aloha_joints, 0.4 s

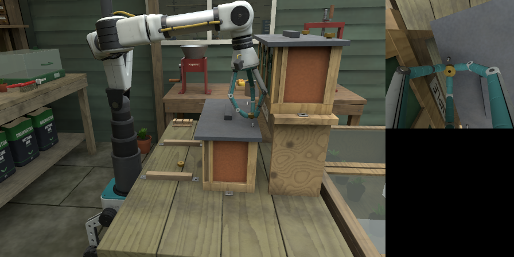R joints 110 65 -102 64 -85 87 45, 626 -523 229, 17 0 -98, -68 73 -12, 20, tips 0 -17 198, 14 8 198, -14 8 198. Torso joints 337. Base. Camera 525 -1364 500, -10 93 -36, 100 9 -2
[1.927, 1.134, -1.785, 1.111, -1.489, 1.511, 0.779, 0.11, 0.000, -0.017, 0.198, 0.014, 0.008, 0.198, -0.014, 0.008, 0.198, 0.337, 0.000, 0.000, 0.000]

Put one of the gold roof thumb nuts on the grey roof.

[1.912, 1.131, -1.782, 1.058, -1.486, 1.502, 0.730, 0.03, 0.000, -0.004, 0.194, -0.004, -0.001, 0.191, 0.004, -0.002, 0.191, 0.337, 0.000, 0.000, 0.000]
